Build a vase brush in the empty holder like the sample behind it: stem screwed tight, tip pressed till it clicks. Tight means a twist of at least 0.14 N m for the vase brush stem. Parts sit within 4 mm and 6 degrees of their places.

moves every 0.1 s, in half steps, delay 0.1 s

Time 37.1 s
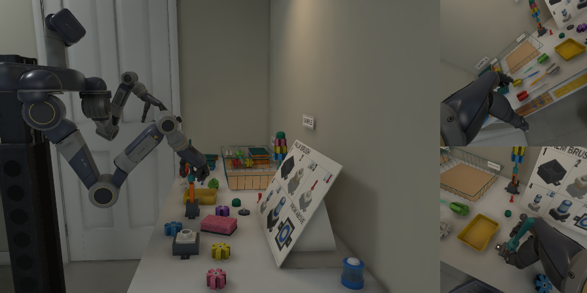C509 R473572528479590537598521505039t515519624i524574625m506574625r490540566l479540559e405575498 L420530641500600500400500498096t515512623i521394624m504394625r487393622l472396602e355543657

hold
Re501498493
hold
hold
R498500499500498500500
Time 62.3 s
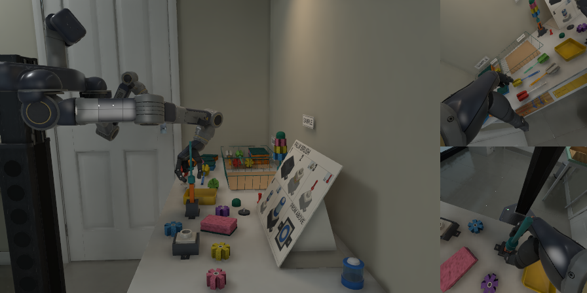C509 R472573529517591461402521505039t515519624i524574625m506574625r490540566l479539560e445510492 L420530641500600500400500498096t515512623i521394624m504394625r487393622l472396602e354543657

R492498491500392500500e499454486
R493500489500398500500e499464476
R495500493500436500500e499488476
R497498497500478500500e502514488
Rt500502500i500499500m500498500e502526491
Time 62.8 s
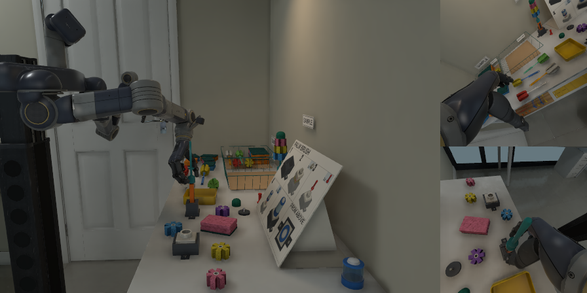C509 R472573528542590490437521425039t515519624i524574625m506574625r490540566l479539560e444500488 L420530641500600500400500498096t515512623i521394624m504394625r487393622l472396602e355543657

R498500499500482500500t500510500i500491500m500490500e499498492
R498500496500460500500t500509500m500491500e496466489
R497498495500464500500t500508499i499496500m500496499r500500499l500500499
Rt500502500i500498500m500496500r500501500
R498498499500514500500t500505499i499497500m500496499e499498510
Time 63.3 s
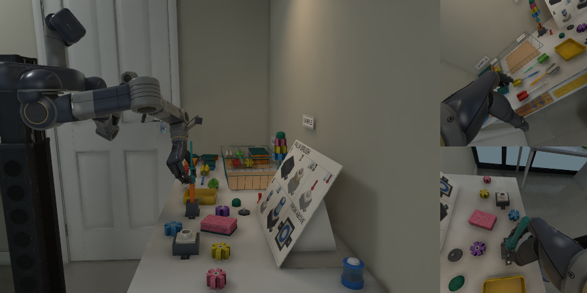C509 R472573528543590500455521413024t515528624i524567625m506567625r490540566l478539559e444499485 L420530641500600500400500498096t515512623i521394624m504394625r487393622l472396602e354543657

R500500503500542500500t501515496i499491498m500490497r500501498l501500498
R500500506500570500500t502526491i498488496m500487494r500500497l501500497
R500500506500592500500t503527490i498488496m499487494e501536533
R502500504500604500500t505527490i498487496m499485494r500500497l501500498
R505500504501606498500r500500497l500500498e500532521
